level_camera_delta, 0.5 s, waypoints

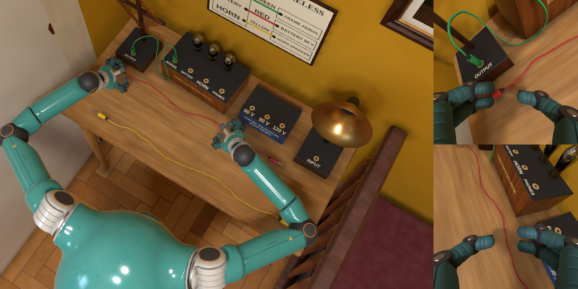R 121 1626 665, -21 72 66, 76 -30 58, 30, tips 0 -24 129, 12 23 130, -12 23 131. L -258 1673 910, 38 73 56, 38 43 -82, 30, tips 0 24 130, 12 -23 130, -12 -23 131. Base. Camera 1743, 5 93 35, 100 -6 0

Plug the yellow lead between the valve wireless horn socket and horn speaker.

R606537356459483472499i500500500m500500500 L479507435479538546501t500501500i500500500m500500500 B500500500
